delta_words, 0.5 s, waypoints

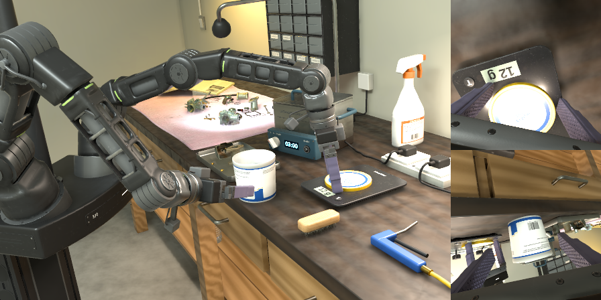R -45 457 1048, 49 38 78, -85 -1 53, 110. L 224 505 1151, 14 99 -1, 9 0 100, 110. Camera 537, -4 33 94, 99 11 0

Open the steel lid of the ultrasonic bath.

R right 0 L left 28 up 72 away 24 tipaway 6 cw 7 tipright 2 close 40
